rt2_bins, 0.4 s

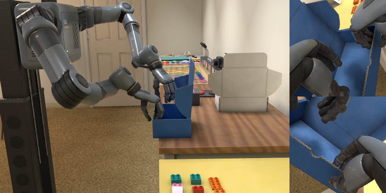R 458 -29 851, 11 1 -99, 99 0 11, 15, tips 17 30 123, 25 62 125, 6 61 125, -14 62 121. L 499 84 905, 1 1 -100, -69 73 1, 44, tips 17 -17 124, 26 -77 125, 6 -77 125, -15 -78 121. Base. Camera 512 -1220 1247, -7 97 -25, 100 6 -4

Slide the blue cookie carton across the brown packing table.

0 128 128 128 128 128 128 251 128 132 128 127 123 128 128 122 128 129 122 127 97 188 136 129 129 141 104 128 133 128 129 123 128 128 123 128 127 123 128 128 128 128
